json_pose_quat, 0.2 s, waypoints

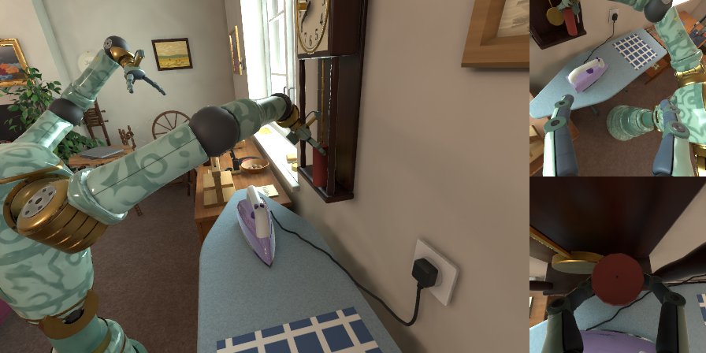R 572 -386 1151, 46 -46 -76, -71 -71 0, 37, tips 0 -24 96, 0 24 97. L 370 33 1335, -11 -73 -67, -98 -2 18, 83, tips 0 50 96, 0 -49 97. Camera -78 -641 1385, 75 52 -40, 54 -84 -7
{"right": {"position": [0.572, -0.386, 1.151], "rotation": [0.134, 0.865, -0.360, 0.323], "gripper": 0.037, "thumb": [0.000, -0.024, 0.096], "index": [0.000, 0.024, 0.097]}, "left": {"position": [0.370, 0.033, 1.335], "rotation": [0.339, 0.676, -0.614, 0.225], "gripper": 0.083, "thumb": [0.000, 0.050, 0.096], "index": [0.000, -0.049, 0.097]}}

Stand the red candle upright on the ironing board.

{"right": {"position": [0.561, -0.376, 1.155], "gripper": 0.023, "thumb": [0.000, -0.002, 0.089], "index": [0.000, -0.007, 0.084]}, "left": {"rotation": [0.338, 0.676, -0.615, 0.226]}}
